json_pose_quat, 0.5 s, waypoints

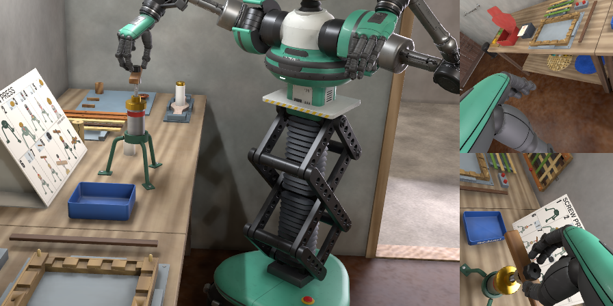R 602 -184 1129, 0 0 -100, 99 -10 0, 33, tips 14 21 124, 24 69 126, 6 69 125, -10 41 59, -22 40 53. L 417 397 1198, 0 0 -100, -100 0 0, 96, tips 15 12 123, 21 -106 124, 4 -106 125, -13 -107 122, -28 -104 102. Base. Camera 1638 1008 1472, -73 -59 -35, -65 76 5
{"right": {"position": [0.602, -0.184, 1.129], "rotation": [0.001, -0.742, -0.671, -0.001], "gripper": 0.033, "thumb": [0.014, 0.021, 0.124], "index": [0.024, 0.069, 0.126], "middle": [0.006, 0.069, 0.125], "ring": [-0.010, 0.041, 0.059], "little": [-0.022, 0.040, 0.053]}, "left": {"position": [0.417, 0.397, 1.198], "rotation": [0.000, -0.707, 0.707, -0.003], "gripper": 0.096, "thumb": [0.015, 0.012, 0.123], "index": [0.021, -0.106, 0.124], "middle": [0.004, -0.106, 0.125], "ring": [-0.013, -0.107, 0.122], "little": [-0.028, -0.104, 0.102]}, "base": [0.000, 0.000, 0.000]}

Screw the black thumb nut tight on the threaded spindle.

{"right": {"position": [0.604, -0.184, 1.129], "rotation": [-0.002, -0.308, -0.951, -0.002], "gripper": 0.031, "thumb": [0.015, 0.024, 0.124], "index": [0.023, 0.070, 0.126], "middle": [0.006, 0.071, 0.126], "ring": [-0.010, 0.041, 0.065], "little": [-0.021, 0.039, 0.059]}, "left": {"position": [0.417, 0.398, 1.198], "rotation": [0.000, -0.707, 0.707, -0.002]}}
